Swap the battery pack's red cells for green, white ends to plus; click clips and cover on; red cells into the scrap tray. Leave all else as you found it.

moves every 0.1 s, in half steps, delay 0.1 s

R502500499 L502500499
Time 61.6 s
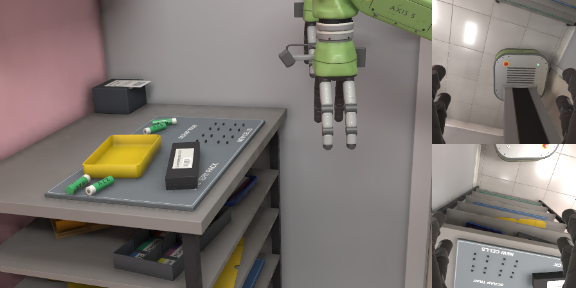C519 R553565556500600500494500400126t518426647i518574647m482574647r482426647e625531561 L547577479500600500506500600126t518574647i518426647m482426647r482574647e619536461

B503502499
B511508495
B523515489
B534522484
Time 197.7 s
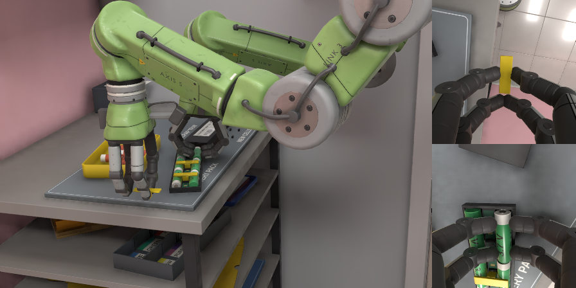C519 R486604525486599500599514501012t518486630i518513631m482514631r482486631e570555515 L464593461500600500484500401007t518513646i518490646m482495646r482505645e529552426

Rt500497500i500503500m500503500r500497500
hold
hold
R503496501i500502500r500499500
R503486501m500501500
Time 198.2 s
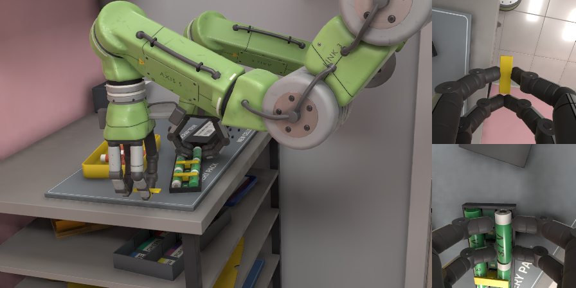C519 R485604525486599500599514501018t518482630i518516631m482516631r482483631e570555515 L464593461500600500484500401007t518513646i518490646m482495646r482505645e529552426

R500476500
R486478497
R476488497
R479502497
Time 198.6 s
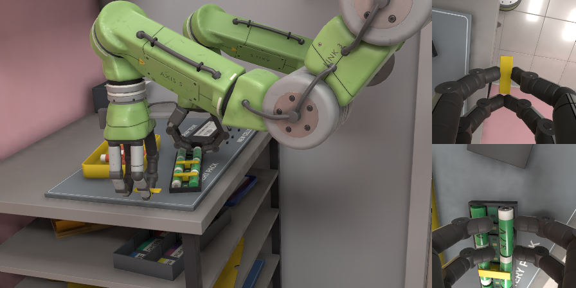C519 R484601525485599500599515501019t518482630i518517631m482517631r482482631e566554515 L464593461500600500484500401007t518513646i518490646m482495646r482505645e529552426

R490512500
R497518499
R502522499
R502526499
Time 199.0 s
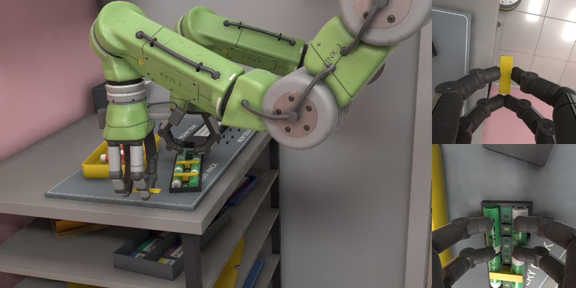C519 R481602525486599500599514501019t518482630i518517630m482517630r482482631e565555515 L464593461500600500484500401007t518513646i518490646m482495646r482505645e529552426

R502532499
R500530500i500503504m500504504
R500528500i500505506m500505506
R500528500i500506507m500506507
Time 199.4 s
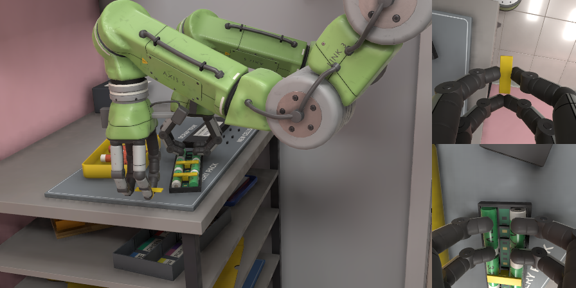C519 R481603525485599500599515501016t518482630i518514626m482514626r482482630e565555515 L465593460500600500484500401007t518513646i518490646m482495646r482505645e529552426

Ri500506508m500507508
R500526500i500507509m500508509 L496500505
R500514500i500508510m500509510 L499500520500498500500
R500500500t500499500i500511510m500511510r500498500 L504502541
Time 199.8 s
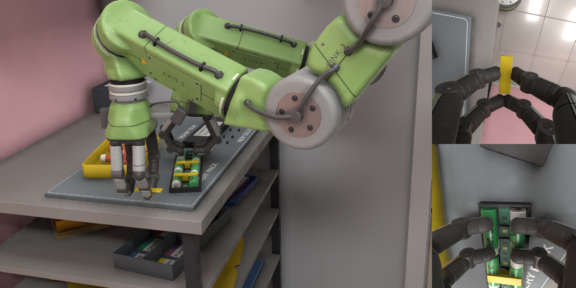C519 R481603525485599500599515501016t518482630i518514626m482514626r482482631e565555515 L465593460500600500484500401007t518513646i518490646m482495646r482505645e529552426

R502490499i500511508m500512508 L511502570500494500500
R503482501i500510506m500511506 L518500594500492500500
R502474503t500499500m500508503 L523498610500492500500t501478488i499531481m500529481r500472482
R501466512500502500500i500500498m500500498 L528496616500492500500t501474485i499536476m500534476r500467477
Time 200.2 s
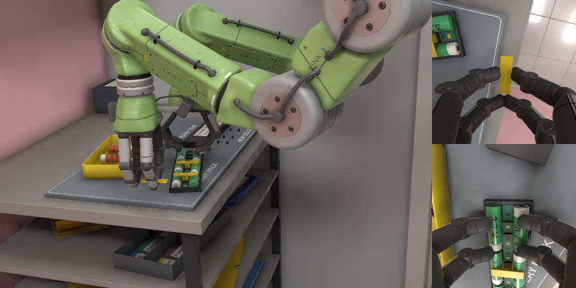C519 R481600525486599500599514501026t518481630i518523636m482524636r482481631e564554515 L466594474500600500487500401007t518513646i518490646m482495646r482505645e525553429

R489468537499508498500i500495495m500494495 L529496618502492499500t500470482i499541471m500538471r500462471
R479476565498514494500i500494495m500493495 L527498619503490501500t500467479i499545465m500542465r500459466
R479488584499518491500 L525500619503490501500t499464475i499548459m500545459r500455460
R492496595499520491500i500498498 L525500619503490501500t500462472i499551453m500547453r500453454
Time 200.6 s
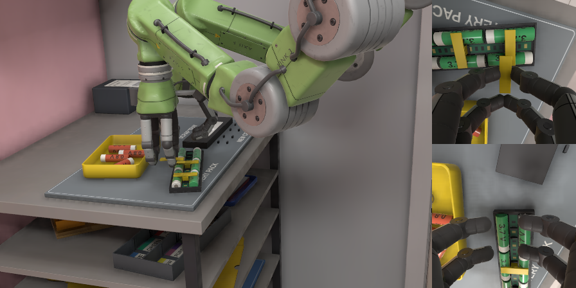C519 R479594532488599500599512496025t518481630i518522632m482522632r482480631e559552517 L472593498500600499494499400006t519512646i518490646m482496645r482505645e518553442

R519498603499522491500m500499499 L523500610503492501500i499551453
R547498606499522491500 L522500594503494501500i499551453
R562498598502520492500 L517508561503496501500i499551453
R560498582502518492500 L510514529
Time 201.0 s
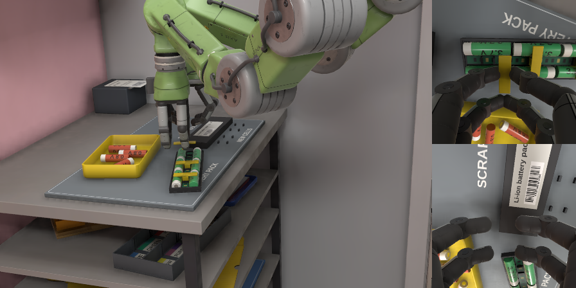C519 R481594554495600499598505480023t518481630i518519631m482519631r482480631e553549523 L476594522500600499500499400006t519511645i518490646m482496645r482504645e514550457

R546498561503514493500 L504512507
R530498538501510494500 Lt499467478i499547461m500543462r500457463
R514498517 Lt499472484i499542470m500538471r500463472
R505498504502502499500 Lt499478489i499535478m500531479r500469480
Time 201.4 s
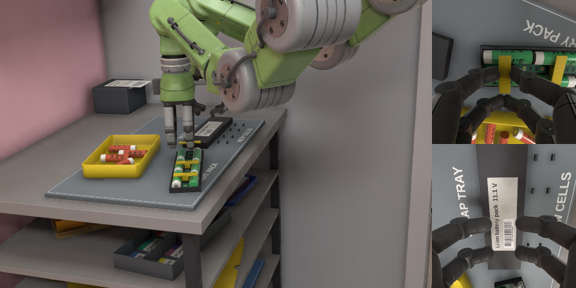C519 R491594568499600499595500470023t518481630i518519630m482519631r482480631e554548526 L478596526500600500500500400006t519511645i518490646m482496645r482504645e514550459

Lt500482492i499529484m500526485r500475485
Li499529483m500526484
hold
hold
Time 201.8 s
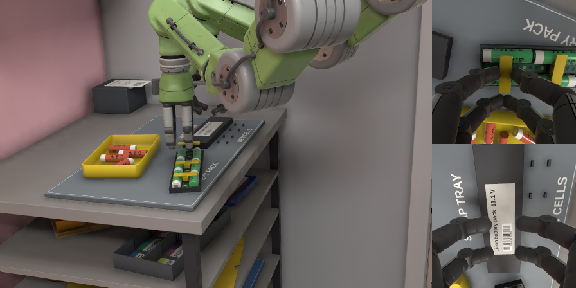C519 R492594569500600500595500469023t518481630i518519630m482519631r482480631e554548526 L477596526500600500500500400007t518513646i518490646m482495646r482505645e514550459

L499498496t500480490i499529484
R499498496 L498498494
hold
hold
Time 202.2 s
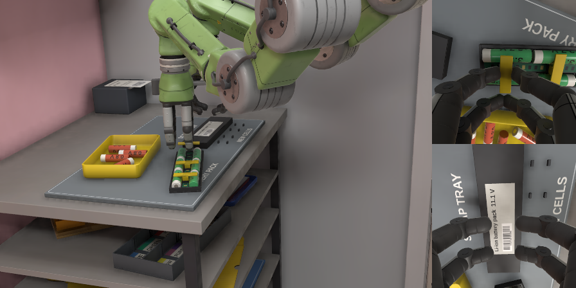C519 R492594569500600500595500469023t518481630i518519630m482519631r482480631e554548526 L477596525500600500500500400007t518513647i518490646m482495646r482505645e514550459

R501498497
hold
Rt500499502i500501502m500502502r500499502 L501500497
Rt500489510i500511510m500512510r500489510
Rt500472516i500531517m500531517r500469517
Rt500454514i500546514m500546514r500454514
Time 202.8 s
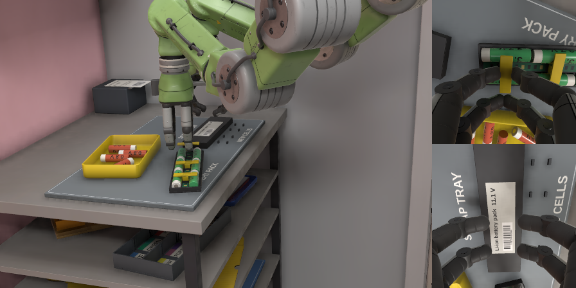C519 R492594569500600500595500469035t518475637i518525637m482526637r482475637e554548526 L477596525500600500500500400007t518513647i518490646m482495646r482505645e514550459

Rt500459507i500542506m500542506r500458506
Rt500472500i500527499m500527499r500473499
Lm500526484r500475485
Rm500504499 Lm500525484r500476485
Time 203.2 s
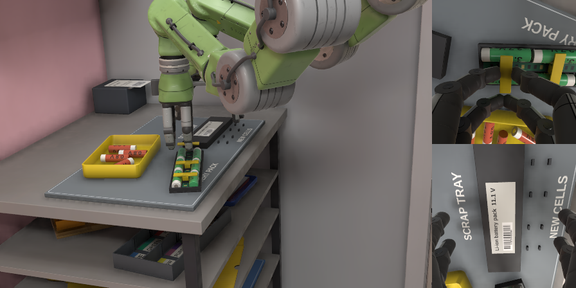C519 R492594569500600500595500469126t518428648i518572647m482572647r482428647e554548526 L477596525500600500500500400007t518513647i518490646m482495646r482505645e514550459

Li500528484m500524484
Rt500508500i500495500m500495500r500505500 L501502497m500525484r500476484
Rt500513500i500489500m500488500r500511500 L502510499e500494500
Ri500488500m500488500r500512500e497506502 L502518499e500492500
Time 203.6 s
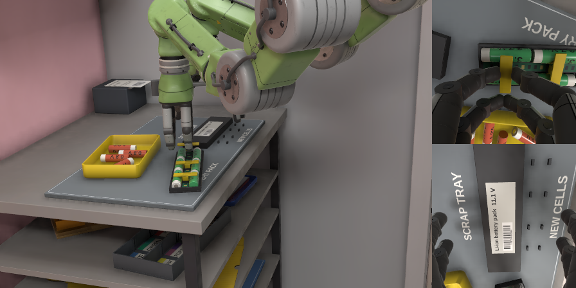C519 R492594569500600500595500469119t518433647i518568647m482568647r482432647e554548526 L477597525500600500501500400007t518513647i518490646m482495645r482505645e514550459

Rt500508500i500489500m500489500r500511500 L502520499
Rt500506500i500489500m500489500r500511500 L502518496r500475485
Ri500488500m500488500r500511500 L501508497500498500500
Rt500505500i500489500m500489500r500511500 Lt500477488i499531482m500529482r500472483
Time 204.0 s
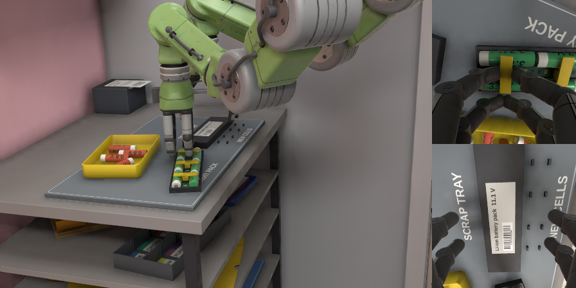C519 R492594569500600500595500469098t518442647i518556647m482556647r482444647e554549526 L477600525500600500501500400007t518513647i518490646m482495645r482505645e514550458

Rt500506500i500490500m500490500r500511500 L501502497500500500500t500473485i499536477m500534477r500467478
Rt500508500i500495500m500495500r500504500 Lt500470482i499540471m500538471r500463472
Rt500508500i500496500m500496500r500504500 Lt500467478i499544465m500542465r500459466
Ri500499500m500499500r500501500 Lt500480490i499528484m500526484r500474484
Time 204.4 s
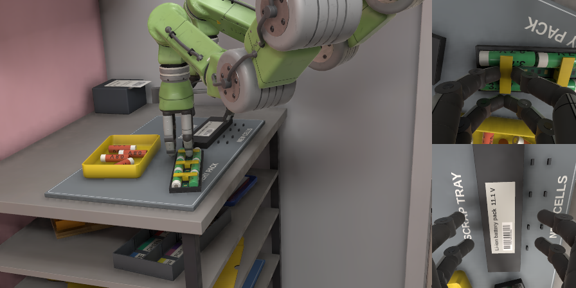C519 R492594569500600500595500469080t518450647i518546647m482546647r482454647e554549526 L477600525500600500501500400006t519512646i518490646m482496645r482505645e514550459

Rt500500499i500492500m500492500r500508500 Lt500498499i500503499m500503499r500497499
Ri500499500m500499500r500501500 Lt500501500i500499500m500499500r500501500
Rt500503500 Lt500502500i500499500m500499500r500501500
Rt500507500i500494499m500494499r500506499 Lt500502500i500498500m500498500r500501500
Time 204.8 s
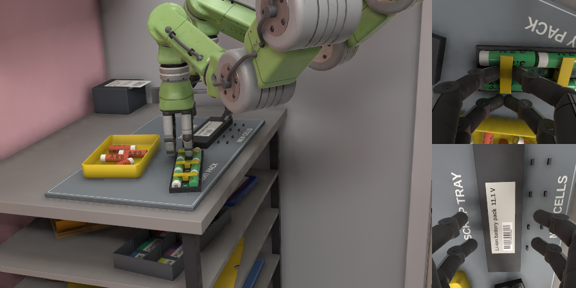C519 R492594569500600500595500469074t518452646i518542647m482542647r482458647e554549526 L477600525500600500501500400010t519515646i518489646m482494646r482507646e514550459

Rt500502500i500501500m500501500r500499500 Lt500502500i500498500r500502500
Rt500501500 Lt500505500i500495500m500491500r500508500
Lt500505500i500495500m500491500r500508500
Lt500503500r500508501
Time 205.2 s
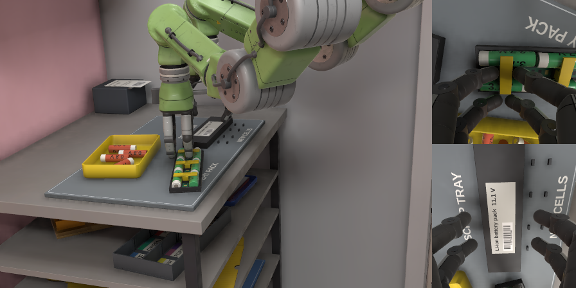C519 R492594569500600500595500469070t518456647i518542647m482542647r482458647e554549526 L477601525500600500501500400017t519518646i518485646m482489646r482511646e514550458

Lt500499500
L503490498t500495500i500502500m500501501r500500501
L503476498
L501472497t500495500i500504500m500504500r500495500
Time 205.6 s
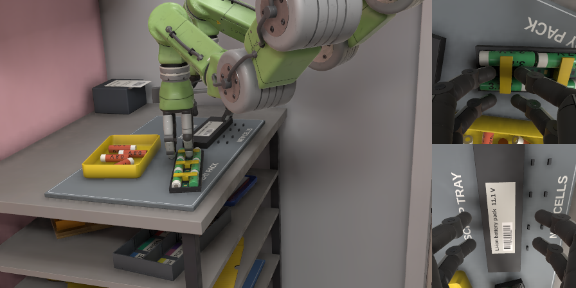C519 R492594569500600500595500469071t518456647i518543647m482543647r482457647e554549526 L477599525500600500501500400017t519516646i518484646m482485647r482516647e514549459

L501482497t500495500i500504500m500506500r500495500
Li500504500m500506500r500495500
Lt500496500i500504500m500505500r500495500
Lt500496500i500504500m500506500r500495500
